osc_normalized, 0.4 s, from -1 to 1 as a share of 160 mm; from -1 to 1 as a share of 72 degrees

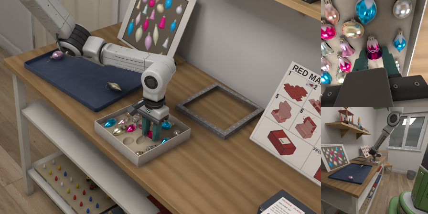R 615 -350 34, 0 0 -100, 14 -99 0, 33. Base. Camera -292 -1285 1087, 57 57 -59, 75 -66 9

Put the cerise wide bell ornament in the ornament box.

[0.000, 0.000, 0.000, 0.000, 0.000, 0.000, 0.22, 0.000, 0.000, 0.000]
